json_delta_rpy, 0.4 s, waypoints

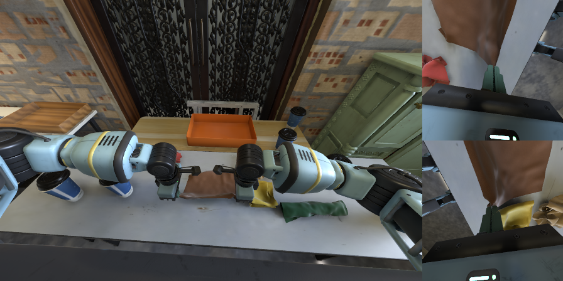R 388 -86 121, 0 -1 -100, 100 -1 0, 1. L 383 146 119, 0 0 -100, -100 1 0, 1. Base. Head 3 45. Camera 161 4 630, 71 4 -71, 5 -100 0

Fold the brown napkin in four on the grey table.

{"right": {"position": {"x": 21.6, "y": -3.6, "z": -8.6}, "rotation": {"roll": 0.3, "pitch": 2.6, "yaw": -2.1}, "grip": 0.00}, "left": {"position": {"x": 32.6, "y": -4.3, "z": -7.1}, "rotation": {"roll": -0.2, "pitch": 2.6, "yaw": -2.3}, "grip": 0.03}, "base": {"forward": 0.0, "left": -0.1, "turn_left": 0.0}}
